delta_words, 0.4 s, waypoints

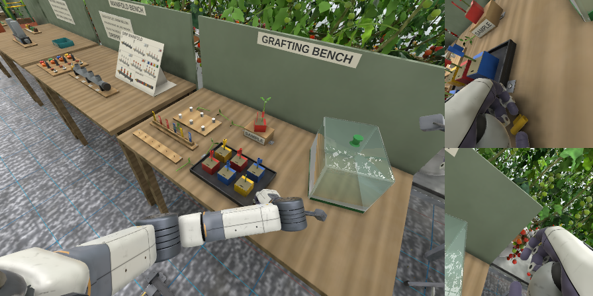R 490 321 305, 27 92 29, 62 -40 67, 20, tips 16 23 106, 17 71 107, 6 44 74, -10 40 66, -21 39 59. L 151 669 353, -18 98 1, -1 1 -100, 15, tips 17 -25 106, 18 -66 107, 6 -44 72, -10 -40 65, -21 -39 58. Base. Head 15 45. Camera 665, 0 71 71, 100 0 0

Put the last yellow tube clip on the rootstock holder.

R right 0 open 1t500500501i500500500m500500500r500500500l500500500 L right 0 close 7t501494501i501503502m499500502r500500501l501501501 B500500500
